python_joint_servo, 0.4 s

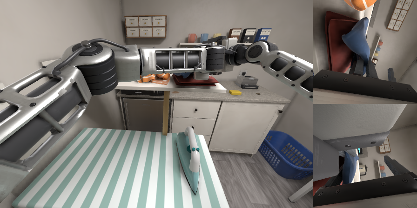R joints 91 23 -66 59 89 -31 -100, 722 -51 1317, 75 64 -16, 13 10 99, 110. L joints 110 0 -102 63 37 -66 -3, 691 -20 1287, 97 9 -24, 23 5 97, 9. Torso joints 484. Base. Head 14 29. Camera 128 22 1384, 85 22 -48, 25 -97 0
right.servo_j([1.592, 0.394, -1.157, 1.030, 1.553, -0.540, -1.749])
right.gripper.move(0.110)
left.servo_j([1.915, 0.000, -1.776, 1.094, 0.652, -1.156, -0.058])
left.gripper.move(0.009)
torso.move(0.484)
base.move(0.000, 0.000, 0.000)
head.move(0.249, 0.498)

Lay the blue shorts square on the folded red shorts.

right.servo_j([1.632, 0.323, -1.120, 0.903, 1.599, -0.583, -1.834])
left.servo_j([1.914, -0.011, -1.771, 1.062, 0.658, -1.142, -0.076])
left.gripper.move(0.005)
head.move(0.249, 0.497)
